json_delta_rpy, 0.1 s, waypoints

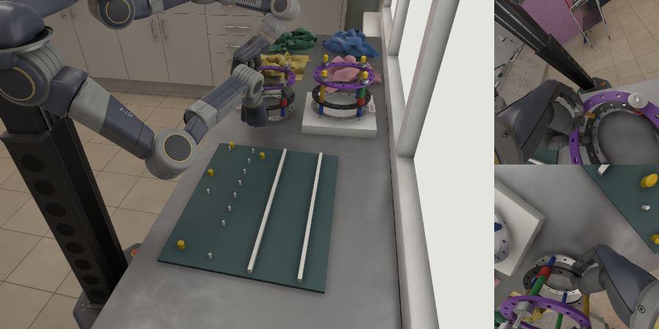R 496 211 52, 12 94 -31, -4 -31 -95, 0, tips 15 39 123, 23 54 125, 6 53 126, -10 43 56, -22 42 51. L 444 246 137, 0 -1 -100, 97 24 0, 19, tips 14 -29 124, 24 -63 126, 6 -64 125, -10 -42 58, -22 -41 53. Base. Camera 548 -822 641, -9 78 -62, 100 8 -4

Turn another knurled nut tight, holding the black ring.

{"right": {"position": {"x": -1.3, "y": 0.7, "z": 0.4}, "rotation": {"roll": -0.2, "pitch": 0.2, "yaw": -0.3}, "thumb": {"thumb_x": 1.0, "thumb_y": 25.0, "thumb_z": -11.1}, "index": {"index_x": -1.0, "index_y": -8.9, "index_z": -3.2}, "middle": {"middle_x": -2.0, "middle_y": -24.4, "middle_z": -18.4}, "ring": {"ring_x": -0.3, "ring_y": -0.6, "ring_z": 0.2}, "little": {"little_x": 0.3, "little_y": 0.0, "little_z": -0.1}}, "left": {"position": {"x": -0.4, "y": -0.4, "z": 3.0}, "rotation": {"roll": 0.0, "pitch": 0.0, "yaw": 1.5}, "grip": 0.24, "thumb": {"thumb_x": 0.2, "thumb_y": 3.2, "thumb_z": 0.1}, "index": {"index_x": 0.0, "index_y": -2.3, "index_z": 0.2}, "middle": {"middle_x": 0.0, "middle_y": -2.1, "middle_z": 0.0}, "ring": {"ring_x": -0.2, "ring_y": -0.2, "ring_z": -0.3}, "little": {"little_x": 0.8, "little_y": 0.8, "little_z": 0.8}}}
